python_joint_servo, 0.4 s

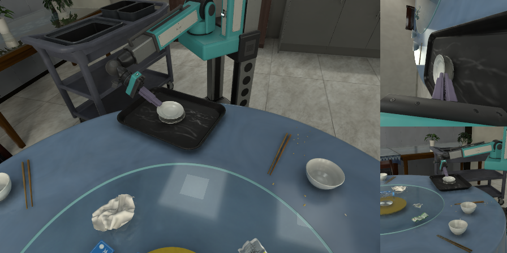R joints -21 79 111 55 -96 -18, 498 400 64, -49 68 -54, 32 -44 -84, 3. Torso joints 570. Camera 725 1241 678, -31 -68 -67, -89 45 -5
arm.servo_j([-0.358, 1.377, 0.111, 0.958, -1.683, -0.311])
arm.gripper.move(0.003)
torso.move(0.570)

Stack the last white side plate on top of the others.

arm.servo_j([-0.358, 1.361, 0.111, 0.956, -1.675, -0.324])
arm.gripper.move(0.000)
